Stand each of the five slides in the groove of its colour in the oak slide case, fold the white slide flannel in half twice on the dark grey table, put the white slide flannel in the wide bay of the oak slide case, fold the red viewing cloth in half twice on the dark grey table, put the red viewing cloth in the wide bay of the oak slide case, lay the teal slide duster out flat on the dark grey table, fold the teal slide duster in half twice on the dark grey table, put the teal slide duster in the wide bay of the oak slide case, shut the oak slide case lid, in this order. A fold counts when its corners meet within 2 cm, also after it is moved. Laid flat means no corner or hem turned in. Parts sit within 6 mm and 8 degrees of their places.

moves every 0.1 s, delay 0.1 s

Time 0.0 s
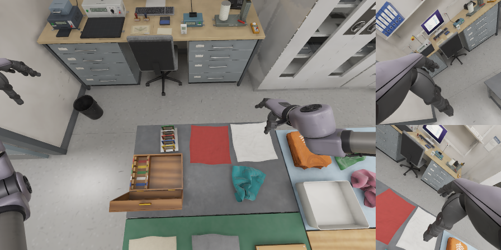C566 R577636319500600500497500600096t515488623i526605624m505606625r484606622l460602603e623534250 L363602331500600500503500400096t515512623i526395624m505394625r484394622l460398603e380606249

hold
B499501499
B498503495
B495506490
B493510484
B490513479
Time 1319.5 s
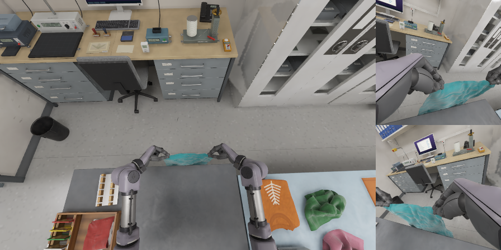C566 R527684289421561493496506600000t514541625i520548625m505548626r488543556l472540551e563651186 L472683287579562502507495400000t515459625i521451625m505452626r488457556l472460551e448651182

R500525496503500500500 L500525496503500500500
R500524496504500500500 L500524496503499500500
R500523495504500500500 L500523495504499500500
R501522494504500500500 L500522494505500501500
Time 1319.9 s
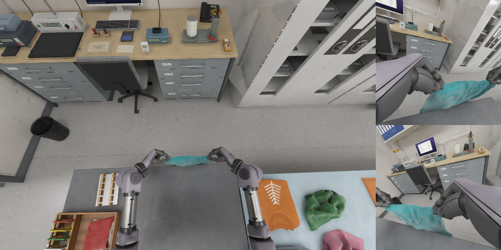C566 R527694287421561497497501600000t514541625i520548625m505548626r488543556l472540551e563650185 L472694286578562505507499400000t515459625i521451625m505452626r488457556l472460551e447651180

R501521492505500500500 L500521492505500501500
R500519490506501499500 L501520490506500501500
R500518486508501498500i499490496 L501519485507500502500
R500518481509500498500 L501517481508500503500
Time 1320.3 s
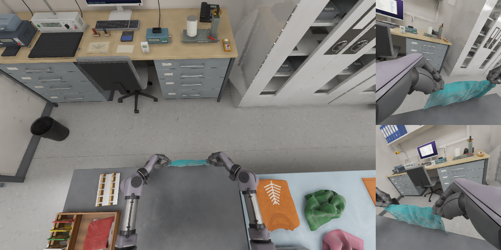C566 R527703284421562502497493600000t514541625i520548625m505548626r488543556l472540551e564650182 L472703282578562510507508401000t515459625i521451625m505452626r488457556l472460551e445650177

R501516477509500497500t504523491 L502516477509499504500
R501514476509501497500 L502514476509499504500
R500513475509501497500 L502513475508499504500
R500512476508501497500 L501511476508500504500
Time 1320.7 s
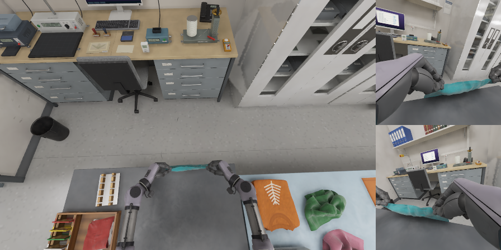C566 R528710274424564512497479598000t514541625i520548625m505548626r488543556l472540551e566647175 L473710273574565519507521403000t514459625i521451625m505452626r488457556l472460551e444648170

R501509477507500498500 L502510477507500503500
R501508476507500498500 L501509477506500502500
R501508475506500498500 L502508476506499502500
R500508475506501498500 L502507474506500503500
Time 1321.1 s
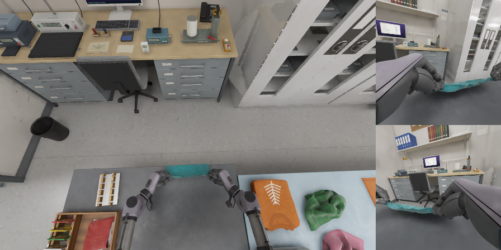C566 R528714264427565519497469595000t514541625i520548625m505548626r488543556l472540551e568644168 L473714263571566527507531405000t514459625i521451625m505452626r488457556l472460551e442644163

R500506476506501498500 L502506475506500503500
R500506476506500498500 L502506476506499502500
R501505476505500499500 L502506476505499502500
R501505476505501499500 L502505477504500502500
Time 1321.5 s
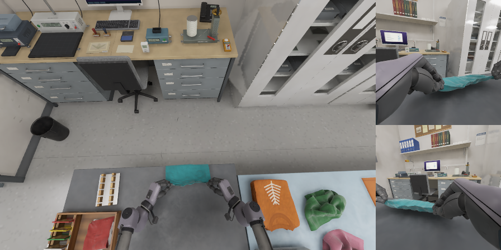C566 R528717254429565526497461592000t514541625i520548625m505548626r488543556l472540551e571641163 L474717252567566533507540408000t514459625i521451625m505452626r488457556l472460551e439641156

R501505477505501498500 L502504477504500502500
R500505477504501498500 L501504478504499502500
R500504478504501498500 L501504477504499503500
R500503479504501498500 L502504479504499503500
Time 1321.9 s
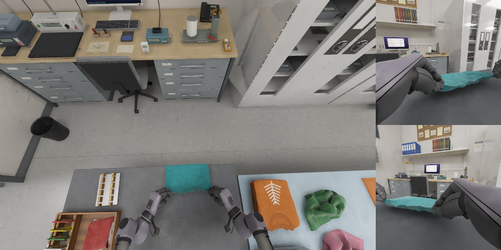C566 R529719244431566531497455589000t514541625i520548625m505548626r488543556l472540551e573638159 L475719243564566538506545411000t514459625i521451625m505453626r488457556l472460551e437638152

R500503479503501498500 L502504478503499502500
R501504479503501498500 L502504479503499502500
R500504480503501499500 L502503480503499502500
R500504481503500499500 L502504481503500501500
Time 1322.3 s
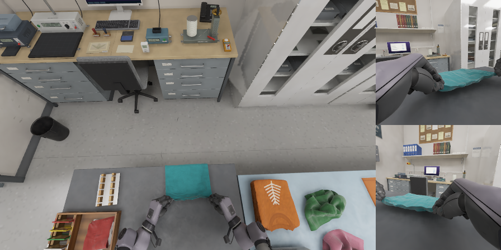C566 R529721235434566536497450587000t514541625i520548625m505548626r488543556l472540551e573636155 L475720234561567542506550413000t514459625i521451625m505453626r488457556l472460551e437636149

R500504481502500499500 L501504482502500501500
R501503482502501499500 L501503483502499501500
R500503484502501499500 L501503484502499501500
R500503485502500499500 L502504484502500501500
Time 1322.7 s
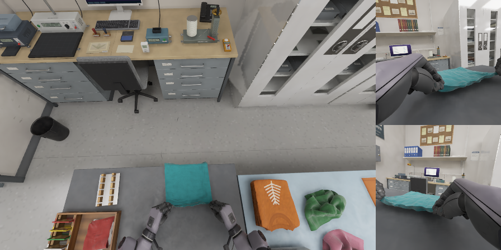C566 R529722227436566539498447585000t514541625i520548625m505548626r488543556l472540551e573634153 L476722226559566545506553415000t514459625i521451625m505453626r488457556l472460551e437634147

R500503486502500499500 L501503486
R501503487 L501502488501499501500
R500502492 L500502492
R500501497
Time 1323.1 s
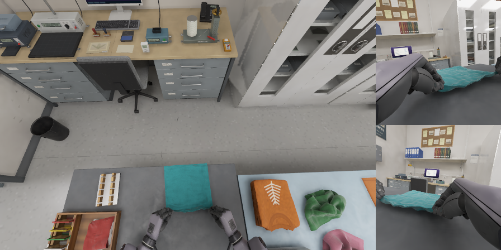C566 R529723222436566541497445584000t514541625i520548625m505548626r488543556l472540551e572634152 L476723221558566547505554416000t514459625i521451625m505453626r488457556l472460551e437634146

L500500501
hold
hold
R501501498 L500501497
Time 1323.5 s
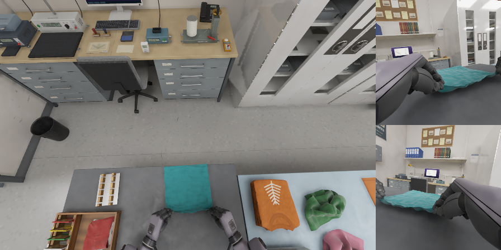C566 R529723221436566540497446584000t514541625i520548625m505548626r488543556l472540551e572634152 L476723220558566547506555416000t514459625i521451625m505453626r488457556l472460551e437634146

R500502496 L500502496
R500502495 L500503495
R500503495 L500502496
R500503495 L500502496
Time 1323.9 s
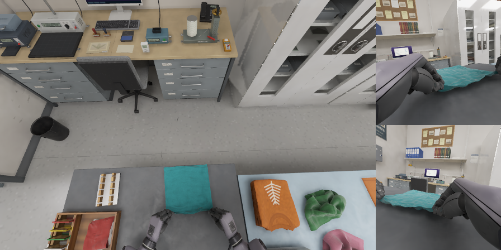C566 R529724220436566540497446584000t514541625i520548625m505548626r488543556l472540551e572634152 L476724218558566547506555416000t514459625i521451625m505453626r488457556l472460551e437634146

R500502495 L500502495
L500502497
hold
hold
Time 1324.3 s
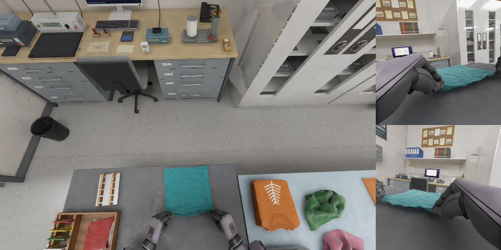C566 R529725218436566540497446584000t514541625i520548625m505548626r488543556l472540551e572634152 L476725217558566547506555416000t514459625i521451625m505453626r488457556l472460551e437634146

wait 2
R500501499 L500500499i499511495
Rt503515494i500496498m500495496r500499502l500499502 Lt502486494i500505498m500504496r500501502l500501502
R500500498499501500500t502500498i501508501m500507498r500497506l501498505 L500500498499500500500t501501498i501493501m500492499r500503506l501502505
Rt501489500i501514502m500516500r500499507l501498506 L500500498t501511500i501487501m500484500r500502506l501502506
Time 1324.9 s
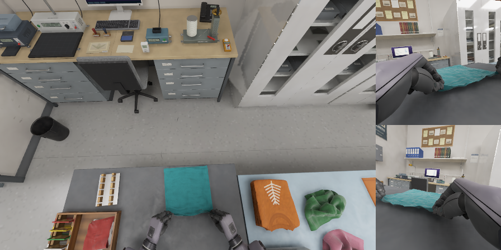C566 R529725218436566540497446584000t514541625i520548625m505549626r488543556l472540551e572634152 L476725217558566547506555416000t514459625i521451625m505452625r488457556l472460551e438634146

R500500498499500500500t501487500i501515501m500516500r500500507l500498506 L500500498499500500500t500514500i501487500m500484500r500502507l500502506
R500500498i501512499r500499505l500500504 L500500498r500501505l500500504
R500500498499500500500m500503500r500499503 L500500498499500500500t500504500
R500500498t500499500 L500500498i500498500m500500501
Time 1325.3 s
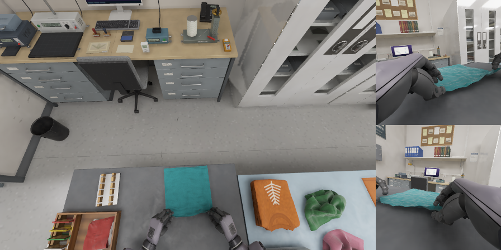C566 R529725217437566540497447585019t515530624i522562626m505565625r489541565l473537559e572633151 L476725216558567546506553416019t515470624i522437626m505435625r489460565l473463559e438633145

R500500498499500500500 L500500498499500500500
hold
R501501499499500500500 L500500499499500500500
hold
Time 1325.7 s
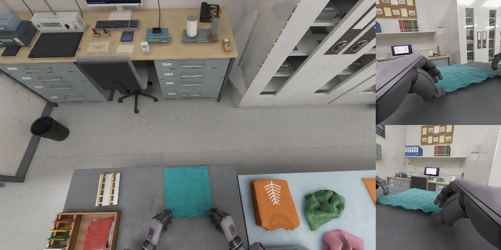C566 R529725216437567539498448585022t515529624i522565626m505565625r489540566l473538560e572633151 L476725215558568545506552415021t515471624i522435626m505435626r489460566l473462560e438633145

R500500500
hold
L500500499
R500500498 L500500497
R500500495 L500500495499500500500
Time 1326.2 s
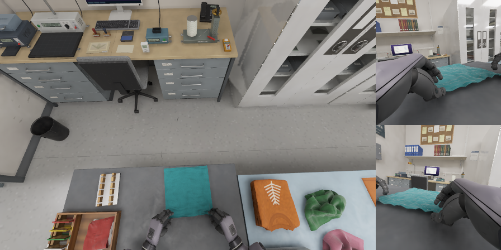C566 R529725216437567539498448586022t515529624i522565626m505565625r489540566l473538560e572633151 L476725215558568545506552415021t515471624i522435626m505435626r489460566l473462560e438633144

R501500494499500500500 L500500494
R501500494 L500500494
R501500494499500500500 L500500494
R500500494 L500500494499500499500
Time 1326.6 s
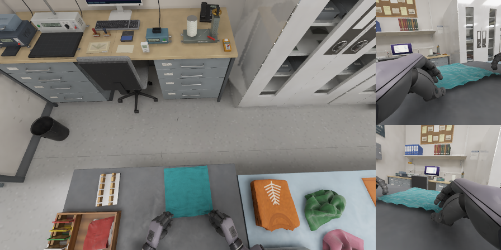C566 R530725214437567538498449586022t515529624i522565626m505565625r489540566l473538560e572632150 L476725212558568544506551414021t515471624i522435626m505435626r489460566l473462560e437632143

R500500494499500500500 L500500494
R500500494 L500500494499500500500
R501500494499500500500 L500500493
R501500494 L500500494499500500500
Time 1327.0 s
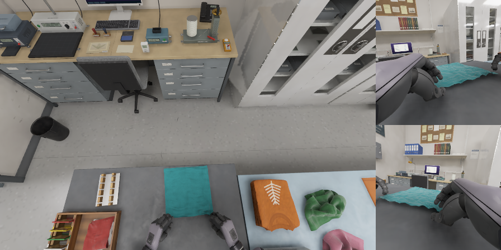C566 R530725211437568537498450587022t515529624i522565626m505565625r489540566l473538560e572631149 L476725209558569543506550413021t515471624i522435626m505435626r489460566l473462560e437631143

R501500494 L500500494
R500500495499500500500 L500500495
R500500497
L500499499
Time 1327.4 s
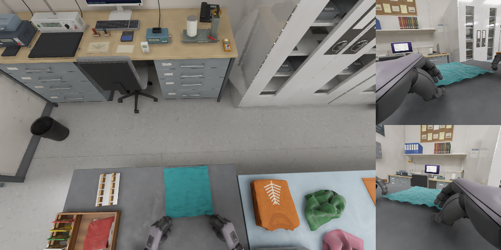C566 R530725208437568536498452587022t515529624i522565626m505565625r489540566l473538560e572630148 L476725207558569543506549413021t515471624i522435626m505435626r489460566l473462560e437630142

R500500500
L500500500
hold
hold
R500491501 L499491501499501500500
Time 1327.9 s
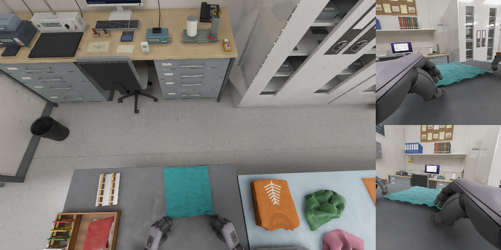C566 R530725208437568536498452587022t515529624i522565626m505565625r489540566l473538560e572630148 L476725207558569543506549413021t515471624i522435626m505435626r489460566l473462560e437630141

R499482501499499499500 L499483501498501500500
R499480502498498499500 L498481501498501501500
R499483504498499499500 L497484504498501501500
R499485509498499499500 L496487510498501501500
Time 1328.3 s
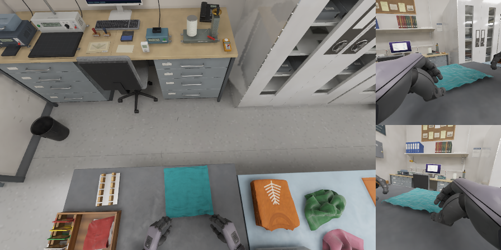C566 R529720212437570534496453588022t515529624i522565626m505565625r489540566l473538560e573627146 L475720210559570540504547412021t515471624i522435626m505435626r489460566l473462560e435626140

R499489513498499499500 L495490514498501501500
R499491521498499499500 L494491519498501500500
R498491527498498499500 L493491526498501500500
R497493533498498499500 L492493532497502501500
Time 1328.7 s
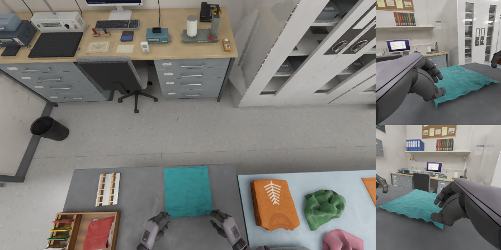C566 R529714216437572530493456590022t515529624i522565626m505565625r489540566l473538560e575623141 L473714214559572537503544410021t515471624i522435626m505435626r489460566l473462560e434623135

R497494537497499499500 L493494535497502501500
R497496538497499499500 L494496536497501501500
R498497537497499499500 L495497536497501501500
R498498536497499499500 L496498535497501501500
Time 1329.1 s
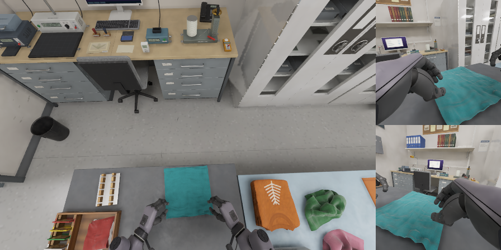C566 R528712231437574526490460591022t515529624i522565626m505565625r489540566l473538560e573626144 L470712229559574532500540408021t515471624i522435626m505435626r489460566l473462560e433626138

R498499534497498499500 L497499533497501501500
R497500534497498498500 L498500532497501501500
R498501533497499498500 L498501532497502502500
R497502533497499498500 L498502532497502502500
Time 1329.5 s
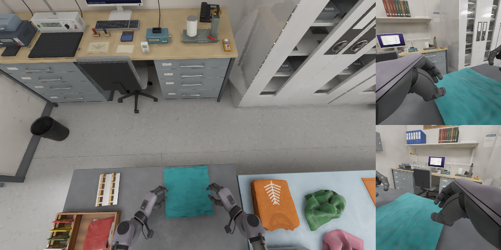C566 R527712246438576521487464593022t515529624i522565626m505565625r489540566l473538560e567633150 L469712243559576527497536407021t515471624i522435626m505435626r489460566l473462560e438632144

R497502532497498499500 L498502532497501501500
R498503532497498499500 L498503531497501501500
R498504531498499498500 L499503530497502501500
R498504530498499498500 L499504529497501501500
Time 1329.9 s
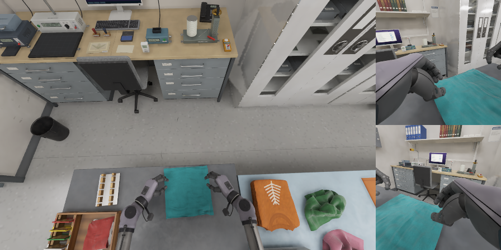C566 R526713260439577516485469594022t515529624i522565626m505565625r489540566l473538560e561641160 L468713257558578522494532405021t515471624i522435626m505435626r489460566l473462560e442640154

R498504528497499499500 L499505528497501501500
R498505527497499499500 L500505527498501501500
R498506526498499499500 L499505526498501501500
R498506525498498499500 L499506524498501501500
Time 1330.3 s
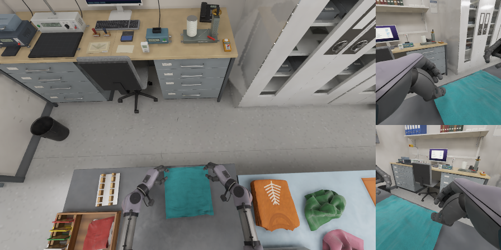C566 R525715272440579512483472595022t515529624i522565626m505565625r489540566l473538560e558646171 L468715269558579518492528404021t515471624i522435626m505435626r489460566l473462560e444645165

R499506523 L500506522498501501500
R499506520499499499500 L500506520498501501500
R499505517498499499500 L500506517498501501500
R499503511 L500503510
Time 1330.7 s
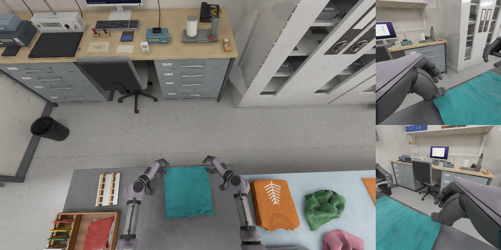C566 R525718281440580509480475595022t515529624i522565626m505565625r489540566l473538560e557650181 L468718278558580515490525404021t515471624i522435626m505435626r489460566l473462560e445649175

hold
hold
hold
Lt498509500i500496500m500505500
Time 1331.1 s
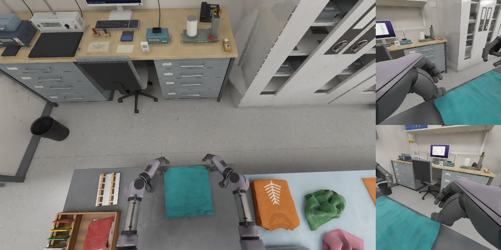C566 R524719286440580508480476595022t515529624i522565626m505565625r489540566l473538560e555652187 L467719282557581514490524403021t515471624i522435626m505435626r489460566l473462560e444651180

Lt497517501
Lt497517502i500496500m500505500
Lt498511502i500495500m500504500
Lt499510501i500495500
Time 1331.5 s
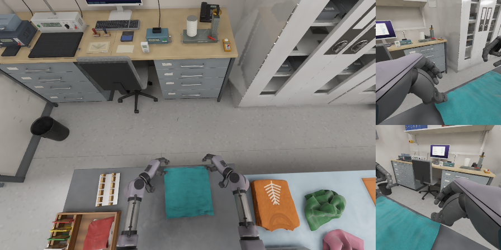C566 R524718283440580508480476595022t515529624i522565626m505565625r489540566l473538560e556651184 L468718279557581514490524404037t512488626i522431626m505441626r489460566l473462560e445650177

Lt498512499i500495500
Lt498514498i501495500
Lt498513497i501495499
Li500495500
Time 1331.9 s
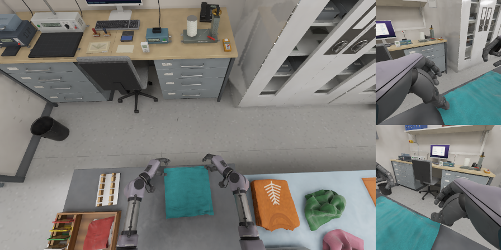C566 R524718283440580508480476595022t515529624i522565626m505565625r489540566l473538560e556651184 L468718279557581514490524404054t510503625i523424626m505443626r489460566l473462560e445650177

hold
hold
Rt498487500i500504500m500496501
Rt497482501
